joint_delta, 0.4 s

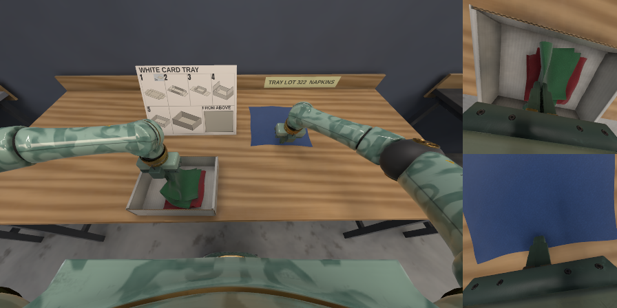R joints 69 31 -81 65 82 -74 59, 613 -239 15, 26 1 -96, -1 -100 -1, 0. L joints 82 52 -99 120 100 -93 100, 383 212 86, -1 0 -100, 0 -100 0, 3. Torso joints 344. Base. Head 0 54. Camera 136 0 570, 58 0 -81, 0 -100 0

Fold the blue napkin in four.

R499499500498500501499501 L455526498475446542445501 B500500500
